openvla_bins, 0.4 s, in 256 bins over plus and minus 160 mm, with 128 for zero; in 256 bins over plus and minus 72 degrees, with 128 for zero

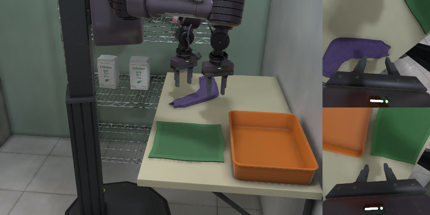R 209 -60 1438, 0 89 46, -98 9 -18, 44. L 97 -110 1648, 0 89 46, -84 25 -48, 54. Base. Camera 1531, 0 -89 -45

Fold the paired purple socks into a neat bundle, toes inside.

128 128 128 128 128 128 102 120 160 140 128 126 127 126 128 128 128
